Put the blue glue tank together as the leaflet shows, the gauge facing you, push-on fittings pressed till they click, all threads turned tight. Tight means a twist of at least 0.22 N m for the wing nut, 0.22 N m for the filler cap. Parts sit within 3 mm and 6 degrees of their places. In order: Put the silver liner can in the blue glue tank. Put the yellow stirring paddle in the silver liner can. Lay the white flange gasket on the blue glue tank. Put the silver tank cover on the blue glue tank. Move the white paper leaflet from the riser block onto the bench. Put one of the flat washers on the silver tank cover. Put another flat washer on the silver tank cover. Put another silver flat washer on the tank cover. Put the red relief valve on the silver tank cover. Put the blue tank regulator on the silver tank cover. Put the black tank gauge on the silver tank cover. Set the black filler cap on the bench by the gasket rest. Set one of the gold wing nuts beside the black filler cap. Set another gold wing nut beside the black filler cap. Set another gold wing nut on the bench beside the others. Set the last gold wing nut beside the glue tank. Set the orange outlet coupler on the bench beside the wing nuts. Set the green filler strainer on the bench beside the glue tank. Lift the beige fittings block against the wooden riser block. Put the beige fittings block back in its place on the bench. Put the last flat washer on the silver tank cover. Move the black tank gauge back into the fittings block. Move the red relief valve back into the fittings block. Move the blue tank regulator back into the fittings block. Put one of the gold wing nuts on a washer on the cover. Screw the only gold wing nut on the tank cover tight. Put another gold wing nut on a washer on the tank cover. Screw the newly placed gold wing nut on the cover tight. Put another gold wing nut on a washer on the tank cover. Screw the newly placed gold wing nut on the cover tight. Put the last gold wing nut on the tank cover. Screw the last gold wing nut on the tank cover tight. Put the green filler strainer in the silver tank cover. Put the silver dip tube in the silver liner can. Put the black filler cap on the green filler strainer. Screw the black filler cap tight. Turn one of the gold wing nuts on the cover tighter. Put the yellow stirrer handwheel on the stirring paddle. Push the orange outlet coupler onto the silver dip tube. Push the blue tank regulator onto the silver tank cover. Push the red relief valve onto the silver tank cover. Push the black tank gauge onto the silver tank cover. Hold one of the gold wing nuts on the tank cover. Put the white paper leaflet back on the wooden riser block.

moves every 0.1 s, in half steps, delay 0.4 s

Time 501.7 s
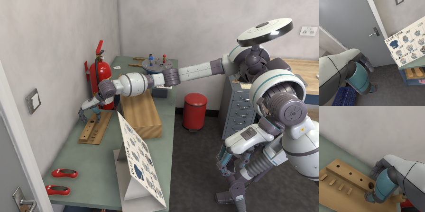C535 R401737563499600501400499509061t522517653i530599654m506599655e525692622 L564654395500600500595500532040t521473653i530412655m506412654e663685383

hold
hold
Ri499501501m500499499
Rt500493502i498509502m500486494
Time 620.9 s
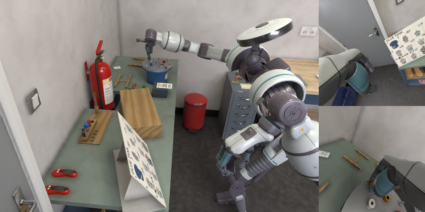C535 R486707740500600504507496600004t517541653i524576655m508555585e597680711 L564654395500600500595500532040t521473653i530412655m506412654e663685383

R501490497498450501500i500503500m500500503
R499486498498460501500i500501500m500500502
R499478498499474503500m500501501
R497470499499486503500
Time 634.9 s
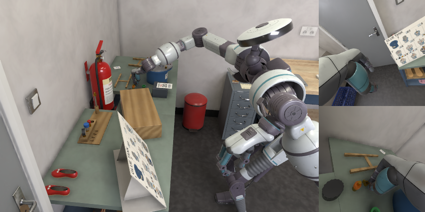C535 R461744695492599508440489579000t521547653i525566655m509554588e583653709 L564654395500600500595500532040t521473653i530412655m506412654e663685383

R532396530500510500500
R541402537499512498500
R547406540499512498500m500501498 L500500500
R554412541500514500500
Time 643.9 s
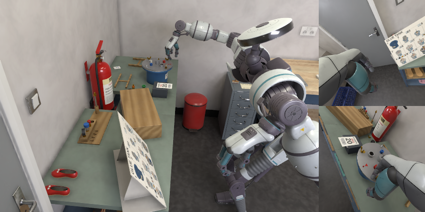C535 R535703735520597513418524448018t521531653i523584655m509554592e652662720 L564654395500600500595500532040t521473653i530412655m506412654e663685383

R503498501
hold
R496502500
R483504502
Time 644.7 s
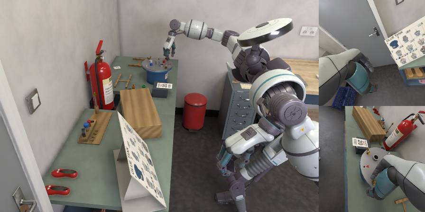C535 R530703736516597517434524429018t521531653i523584655m509554592e642658721 L564654395500600500595500532040t521473653i530412655m506412654e663685383

R499500544i499500500
R519502540
R535502526i499497500
R543500508
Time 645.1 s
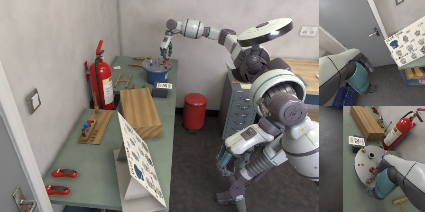C535 R524704740516597517434524428018t521531653i523585655m509554593e636656721 L564654395500600500595500532040t521473653i530412655m506412654e662685383

R542500489i500495499
R529500470e533518498
R516500459i500495499
R499502457
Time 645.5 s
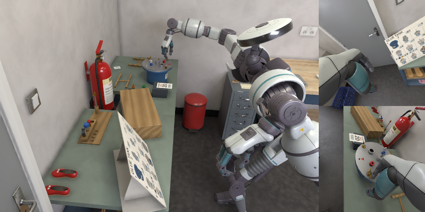C535 R528704747516597517434523429020t521531653i522588655m509554593e636655721 L564654395500600500595500532040t521473653i530412655m506412654e663685383

R481504460
R461504476i499504500
R453504494i499505501
R460504518i499506501
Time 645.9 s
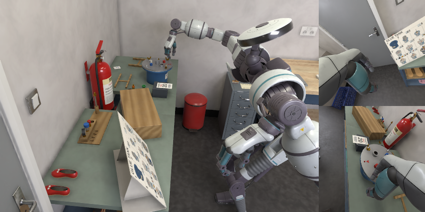C535 R532704742516597517433523429016t521531653i523581654m509554593e643659721 L564654395500600500595500532040t521473653i530412655m506412654e662685383

R468502538i498508502
R493502545i498505501
R512502543
R532500530
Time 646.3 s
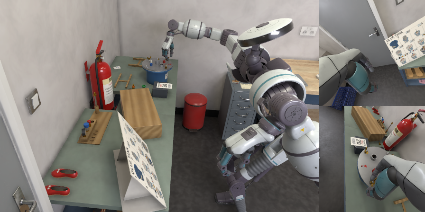C535 R527704737517597517434524429015t521531653i524578653m509554593e639657721 L564654395500600500595500532040t521473653i530412655m506412654e662685383

R542500514i500497499
R542500493i500495499e542520498
R535500476i500495499e538520498
R520500462i500496499e530516497
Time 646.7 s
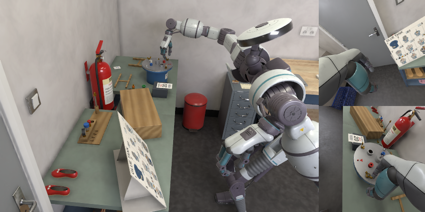C535 R524704745516597517434524428020t521531653i522588656m509554593e634655721 L564654395500600500595500532040t521473653i530412655m506412654e662685383

R505502454i500496499e515508499
R486504458
R468504470
R456504490i499504501
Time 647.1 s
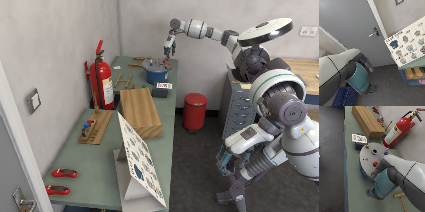C535 R532704744516597517433523429019t521531653i522586655m509554593e641658721 L564654395500600500595500532040t521473653i530412655m506412654e662685383

R456502511i499505501
R467502532i498506501
R486502544i498505501
R508502544
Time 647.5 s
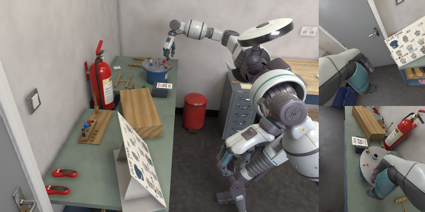C535 R529704737516597517434524429016t521531653i523580654m509554593e642658721 L565654395500600500595500532040t521473653i530412655m506412654e662685383

R526502536
R539500517i500497500
R543500499
R537500480i500494499e538522498
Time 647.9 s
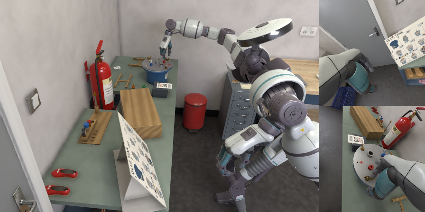C535 R523705743516597517434524428019t521531653i522588655m509554593e634655721 L564654395500600500595500532040t521473653i530412655m506412654e662685383

R526500465i500495499
R507500455
R491502455i500498499
R473504467i499502500
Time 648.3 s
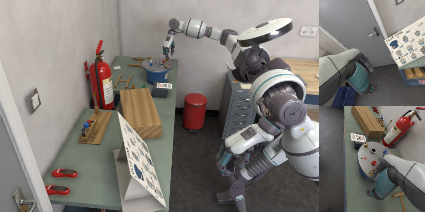C535 R531705746516597517434523429019t521531653i522587656m509554593e639656721 L564654395500600500595500532040t521473653i530412655m506412654e662685383

R460504481
R461502499i499505501
R468502508498500501500i498506501
R485500510490500510500i498506501
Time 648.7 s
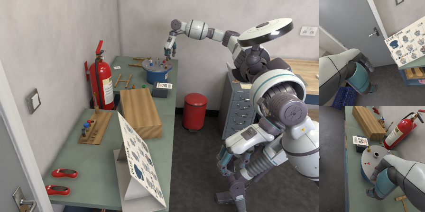C535 R532704738516597518434524429015t521531653i523579654m509554593e644659721 L565654395500600500595500532040t521473653i530412655m506412654e662685383

R498502508479500520500i499505501
R507504505471502527500
R508506502471502527500
R505506502482500517500i500499500
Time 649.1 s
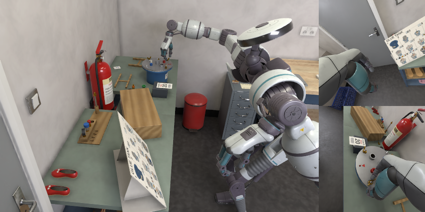C535 R525705738516597516434523428017t521531653i523583654m509554593e637656721 L564654395500600500595500532040t521473653i530412655m506412654e662685383

R500502500i500498500
hold
R499500498500500500500
Ri501496500
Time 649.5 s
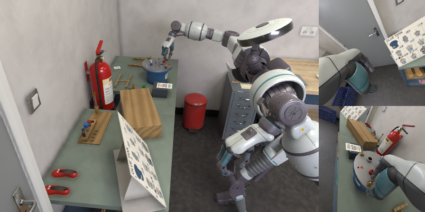C535 R525706738499600498432498427019t521531653i522586655m509554593e643659721 L564654395500600500595500532040t521473653i530412655m506412654e662685383

R500504500t500504501i501493500
R497506499t500507501i501493500
Rt500503500i500494499
R500502500t501515496i502483495m500500497
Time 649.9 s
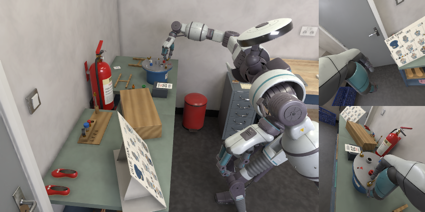C535 R524706738498600497432496427018t521531653i522585655m509554593e643659721 L564654395500600500595500532040t521473653i530412655m506412654e662685383

Rt502524491i504474490m500499496
Rt502521492i504477491
Rt503515495i503480492m500500496
Rt504511497i503482494m500500496
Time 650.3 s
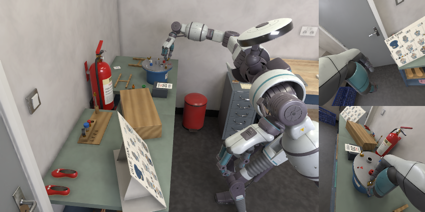C535 R524707737498600497432496427009t522536653i523578655m509554593e643659721 L564654395500600500595500532040t521473653i530412655m506412654e662685383

R503506501500504500500t503508498i502489496m500500496e508510498
R504506503502524499500t503509498i502487496m500500496e528518496
R504506503502546499500t503506499i502491497m500500496
R505506504500560500500t502502500i500495499m500500496
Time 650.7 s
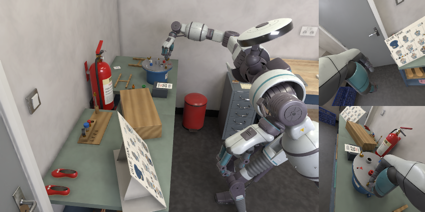C535 R524706737497600497432496427000t520548649i525567652m509554588e643659721 L564654395500600500595500532040t521473653i530412655m506412654e662685383

R505506504500562500500t502499501i500498500m500500496
R505506504501564502500t502496501i499500500m500501497e556516490
R503506505501564502500t503495502i500502501m500502499
R503506505501564502500t502494502i499503501m500501501
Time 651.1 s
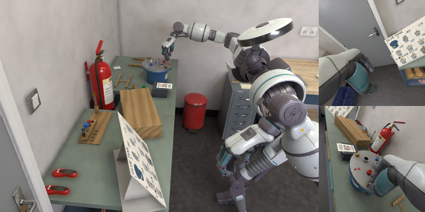C535 R524706737497600498422497438000t520548650i525567653m509554583e648662720 L564655395500600500595500532040t521473653i530412655m506412654e663685383

R503506505501562502500i499504501m500500504
R504506507501562502500t503496501m500499505e535498492
R502506508501564502500i499504501m500499505e520496496
R503506510500564500500m500500504e512494498
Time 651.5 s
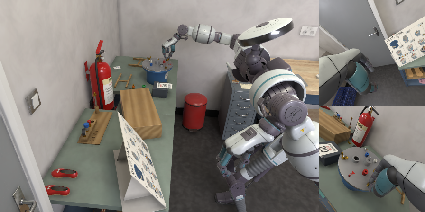C535 R524706737497600499403497477000t519546651i525567653m509555579e659664718 L564654395500600500595500532040t521473653i530412655m506412654e663685383

R505506509502564499500i499503501m500500504e504494500
R505506509503564501500i498507502e492494502
R505506509503564501500i498507501m500500503e484492504
R506506511500564500500e476490506
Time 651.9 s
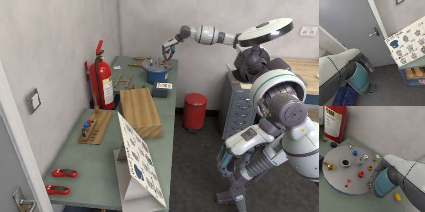C535 R524706737496600501403496525000t518540652i526568653m509554585e664663717 L564655394500600500595500532040t521473653i530412655m506412654e663685383

R506506511500566500500m500500502e465494508
R508506510502566499500
R508506511502564499500t508501501i498505502
R510506510501550497500t509503501i498504502m500500498
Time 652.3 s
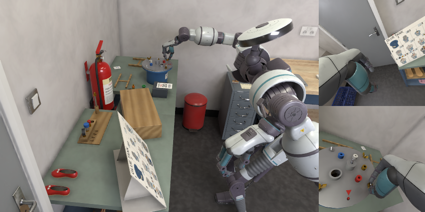C535 R524706737496600502422496563001t515540652i526568653m509554589e663661718 L564655394500600500595500532040t521473653i530412655m506412654e662685383

R510506510501536497500i498504501m500500497
R512506509501528497500t511502501i497505501m500500496
R513506511501528497500i497506501m500500498
R513506511501528497500t512501501
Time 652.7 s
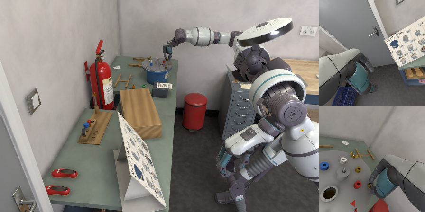C535 R524706737497600503454496589001t511540652i527568653m509554590e655659719 L564655394500600500595500532040t521473653i530412655m506412654e663685383

R515506510502528499500i497507502m500500501
R515506510502526499500m500500502
R515506510501526497500t513500501e480502502
R515506510501528497500m500500502
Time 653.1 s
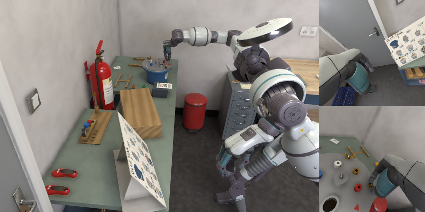C535 R524706737498600504469496595001t509540652i527568653m509554586e650657720 L564655395500600500595500532040t521473653i530412655m506412654e663685383

R504500503500498500500t514500502i497508502m500500502
hold
hold
hold
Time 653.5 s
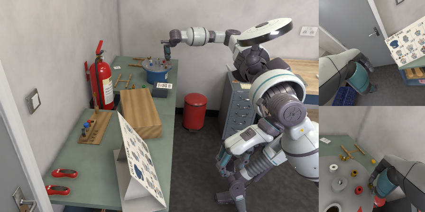C535 R523706737498600504481496598001t507540651i527567653m509554588e646656721 L564655395500600500595500532040t521473653i530412655m506412654e663685383

hold
R500500500500500500500
hold
hold
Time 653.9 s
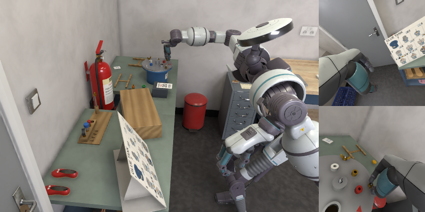C535 R523706737498600504478496597001t508540652i526568653m509554590e646657721 L564654395500600500595500532040t521473653i530412655m506412654e662685383

hold
R501500502500502500500
R502500504500484500500m500500501
R502500504502462499500t513499502i498508502m500500502
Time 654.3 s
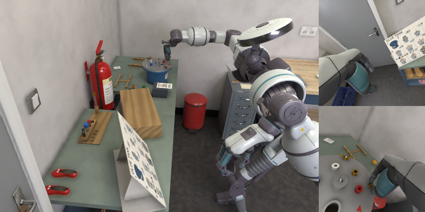C535 R523706737498600503476496597001t508540652i526569653m509554590e647657721 L564654395500600500595500532040t521473653i530412655m506412654e662685383

R502500504503448501500t512498502i498510502m500500503
R502498504501446502500t510498501e554516491
R501492502499454503500t510498501i498510502
R498484501498466501500t508498500i498506501
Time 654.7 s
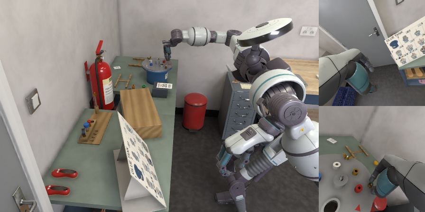C535 R523706737498600503468496595001t510540652i526569653m509554590e648657721 L564654395500600500595500532040t521473653i530412655m506412654e662685383

R498464496500482500500t507500500
R494446489500492500500t503504500i500498500
R486442467501494502500t500504499i501496499e483502502
R474450444501492502500t499513497i502487497m500500497
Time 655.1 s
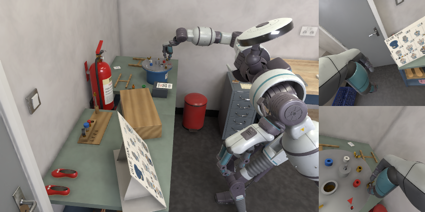C535 R524705737497600503437496578010t519537653i524579655m509554593e658659719 L564654395500600500595500532040t521473653i530412655m506412654e663685383

R458468423500488500500t498502500i500497500m499500500
R444486414500486500500t499506499i501494499m500500499
R433500411500484500500t498495501i499504501m500500502
R428510414500482500500t499497501m500500501e433486507
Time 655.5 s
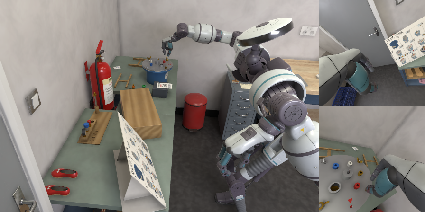C535 R522695733496600503432495573006t523540653i524578655m509554593e658659719 L564654395500600500595500532040t521473653i530412655m506412654e663685383

R426518420501478502500e432486505
R424520423499474503500e433484503
R423526426499472503500e432482501
R421528427499470503500e430484497
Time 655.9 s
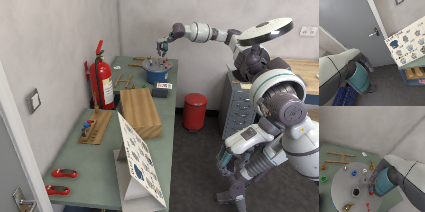C535 R510692716496600503425495565000t522544652i524573654m509554592e647656721 L564654395500600500595500532040t521473653i530412655m506412654e663685383

R420530430501468502500
R420530430500468504500
R420534432500468504500
R420538432500468504500
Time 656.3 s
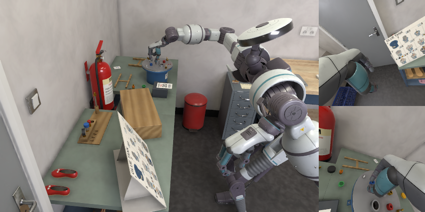C535 R495697700494600503414494551004t521541653i524575654m508554593e633653721 L564654395500600500595500532040t521473653i530412655m506412654e662685383

R420538434500470504500
R422542433499472503500e422490483
R424544432499474503500e419490478
R426546431498478505500e420492475
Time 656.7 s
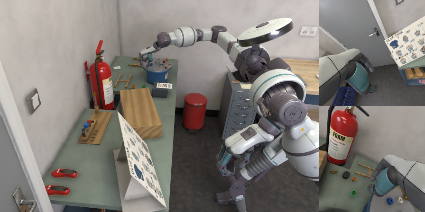C535 R478703686492600502405492530004t521541653i524575654m508554593e617650720 L564654395500600500595500532040t521473653i530412655m506412654e662685383

R434556434499480503500
R438562436499482503500
R449574444499486503500
R463582454499488503500
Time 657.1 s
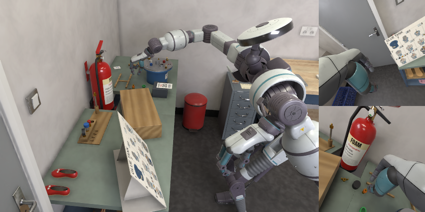C535 R464710673491600501401491513004t521541653i524575654m508554593e601648716 L564654395500600500595500532040t521473653i530412655m506412654e663685383

R481574474499492503500
R492556489499494503500
R498530501e494504497
R500510500
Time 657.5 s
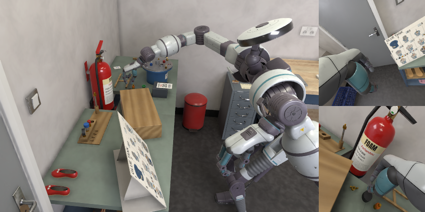C535 R451725659490600499400490500004t521541653i524575654m508554593e585649710 L564654395500600500595500532040t521473653i530412655m506412654e662685383

hold
R502500499
R502502499500498500500
R505510493500492500500
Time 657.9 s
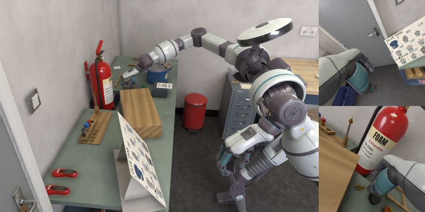C535 R449735656489599498401489496004t521541653i524575654m508554593e580652708 L564654395500600500595500532040t521473653i530412655m506412654e662685383

R508520486500486500500
R508534486500488500500
R505542493500494500500
R503540496
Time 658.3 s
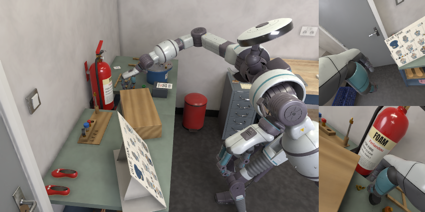C535 R449735656489599498401489496004t521541653i524575654m508554593e580652708 L564654395500600500595500532040t521473653i530412655m506412654e663685383

R500528500
R501516502
hold
hold
